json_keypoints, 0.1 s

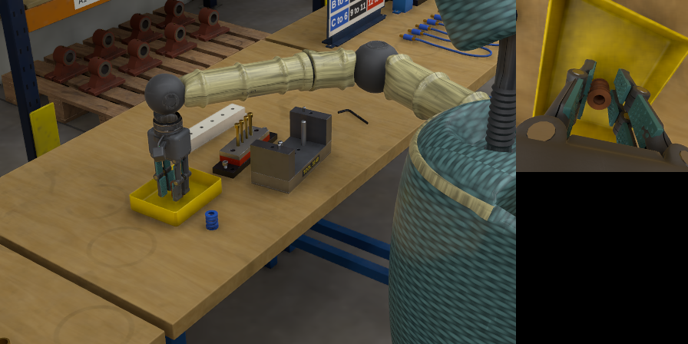R 778 133 39, 0 0 -100, 94 33 0, 27. Base. Camera -605 1041 1051, 66 -55 -51, -65 -76 -3
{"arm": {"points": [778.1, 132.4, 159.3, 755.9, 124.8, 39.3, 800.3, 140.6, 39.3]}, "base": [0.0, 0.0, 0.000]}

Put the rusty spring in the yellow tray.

{"arm": {"points": [778.1, 132.8, 154.0, 758.5, 126.1, 34.0, 797.8, 140.0, 34.0]}}
